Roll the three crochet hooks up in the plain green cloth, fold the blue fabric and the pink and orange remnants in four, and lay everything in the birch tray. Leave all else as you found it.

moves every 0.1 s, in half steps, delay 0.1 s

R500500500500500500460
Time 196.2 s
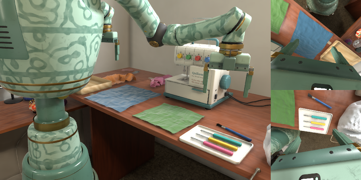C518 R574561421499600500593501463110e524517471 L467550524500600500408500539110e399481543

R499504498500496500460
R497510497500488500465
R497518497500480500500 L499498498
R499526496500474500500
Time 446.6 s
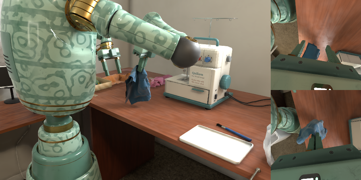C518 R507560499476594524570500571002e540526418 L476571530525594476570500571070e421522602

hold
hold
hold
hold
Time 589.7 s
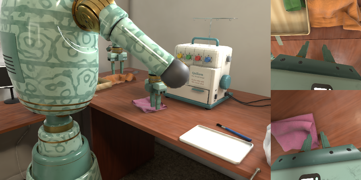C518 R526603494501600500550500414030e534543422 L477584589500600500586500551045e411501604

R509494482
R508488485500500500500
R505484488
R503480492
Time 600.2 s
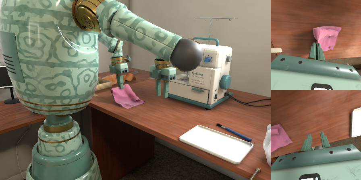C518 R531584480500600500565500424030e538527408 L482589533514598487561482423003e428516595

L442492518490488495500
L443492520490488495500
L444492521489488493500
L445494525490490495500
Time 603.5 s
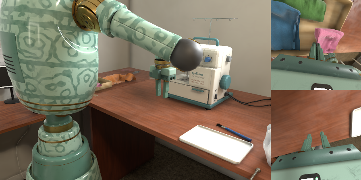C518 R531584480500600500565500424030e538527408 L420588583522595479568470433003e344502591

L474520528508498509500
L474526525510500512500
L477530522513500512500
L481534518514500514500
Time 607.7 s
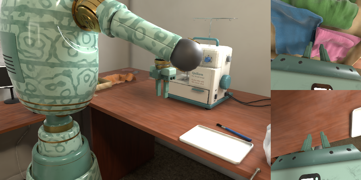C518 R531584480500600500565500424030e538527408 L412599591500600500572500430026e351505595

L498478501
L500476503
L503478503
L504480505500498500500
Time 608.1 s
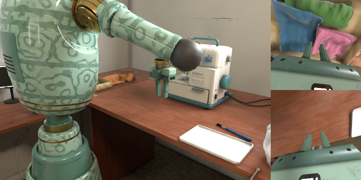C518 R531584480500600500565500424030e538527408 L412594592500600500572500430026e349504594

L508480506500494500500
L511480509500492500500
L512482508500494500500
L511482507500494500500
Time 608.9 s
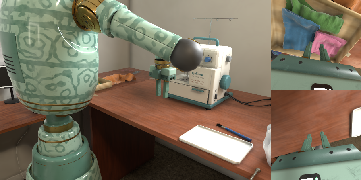C518 R531584480500600500565500424030e538527408 L417586595500600500578500437026e350503595

L512482508500492500500
L512482508501494502500
L511482509501494502500
L509482508500494500500
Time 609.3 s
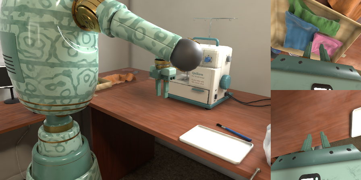C518 R531584480500600500565500424030e538527408 L419583597500600500581501441026e352502596

L508484506
L505490503500496500500
L501496502
hold
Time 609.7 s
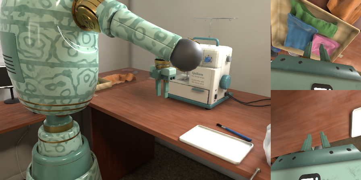C518 R531584480500600500565500424030e538527408 L421580598500600500583500444026e352502596

L500498500
hold
L502500499500500500510
L502502496500492500500
L506504492500482500500
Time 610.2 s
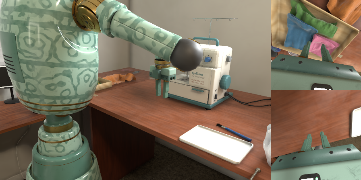C518 R531584480500600500565500424030e538527408 L421580598500600500584500445036e352502596

L510508487500474500500
L513510484500468500500
L514510483500464500500
L514508483500464500500
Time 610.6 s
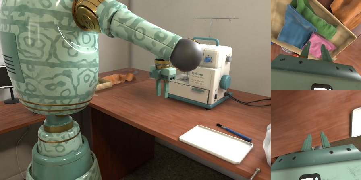C518 R531584480500600500565500424030e538527408 L424582595500600500594500466036e355503598

L514510483500464500500e519500510
L513510484500464500500
L515508484500464500500
L514510483500464500500
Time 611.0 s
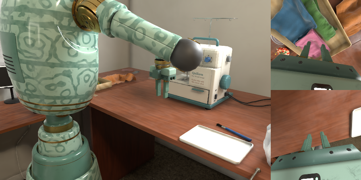C518 R531584480500600500565500424030e538527408 L427585591500600500600500492036e360504600

L514510483500464500500
L513510484500464500500
L514508483500464500500
L514508483500464500500
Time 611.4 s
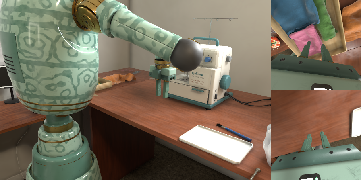C518 R531584480500600500565500424030e538527408 L430587588500600500598500519036e364505601

L514510483500464500500
L513510484500464500500
L514510483500464500500
L514510483500464500500
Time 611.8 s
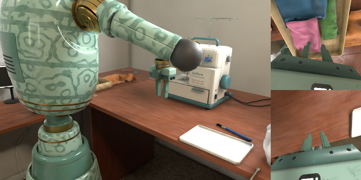C518 R531584480500600500565500424030e538527408 L432589585500600500591500542036e367507602

L514510483500464500500
L513508484500464500500
L510506487500472500500e522500505
L508504491502480499500
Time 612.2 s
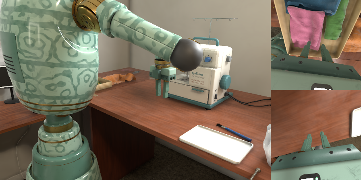C518 R531584480500600500565500424030e538527408 L436591581500600500576500566036e373508604

hold
L500500497500498500500
hold
hold
L499506498500500500503
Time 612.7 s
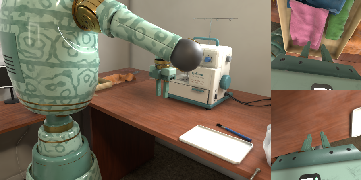C518 R531584480500600500565500424030e538527408 L436592580500600500573500569036e374508604

L496512498
L495518497
L496524495
L496526495
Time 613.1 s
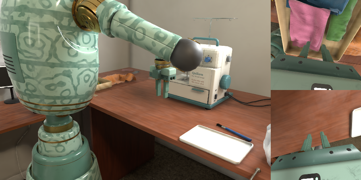C518 R531584480500600500565500424030e538527408 L435595580500600500573500569039e374509604

L497524497
L499520498
L500514500
hold
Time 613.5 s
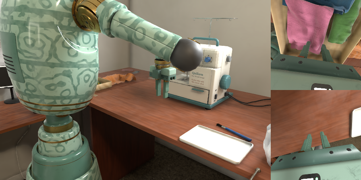C518 R531584480500600500565500424030e538527408 L435600579500600500573500569039e375512604

hold
hold
L500500500500500500497
hold
L499500498500500500497
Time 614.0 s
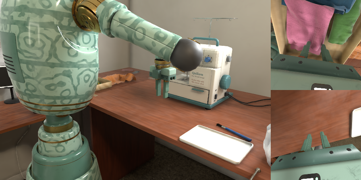C518 R531584480500600500565500424030e538527408 L435600579500600500573500569036e375512604

hold
L497498500500500500497
hold
L500500500500500500497
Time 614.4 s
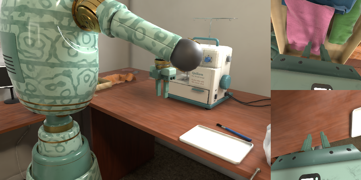C518 R531584480500600500565500424030e538527408 L435600579500600500573500569030e375512604

hold
L500500500500500500497
hold
L500498500500500500497
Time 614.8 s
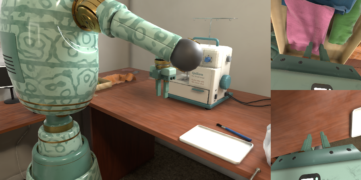C518 R531584480500600500565500424030e538527408 L435600579500600500573500569024e375513604

hold
L500498500500500500497
L499500498
L499500498500500500497
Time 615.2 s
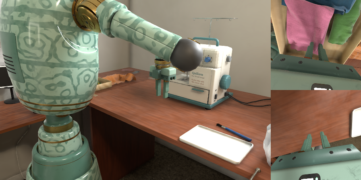C518 R531584480500600500565500424030e538527408 L435600579500600500573500569018e375512604

hold
L500498500500500500497
hold
L500500500500500500497
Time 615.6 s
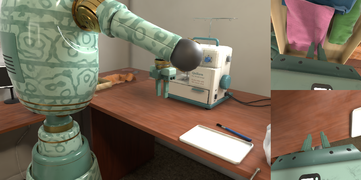C518 R531584480500600500565500424030e538527408 L435600579500600500573500569012e375512604

hold
hold
hold
L500498500500500500497
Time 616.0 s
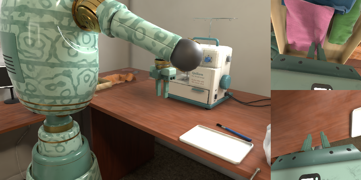C518 R531584480500600500565500424030e538527408 L435600579500600500573500569009e375512604

L500498500500500500507
L499500498500500500497
L499500498500500500497
hold
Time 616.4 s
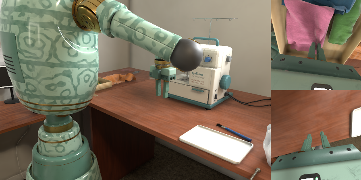C518 R531584480500600500565500424030e538527408 L435600579500600500573500569002e375513604

L500498500500500500497
hold
hold
L500500500502500499507
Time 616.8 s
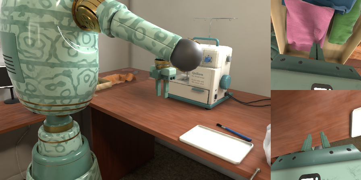C518 R531584480500600500565500424030e538527408 L435600579500600500573500569002e375512604

hold
L499500498500500500500
hold
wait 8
L500494500
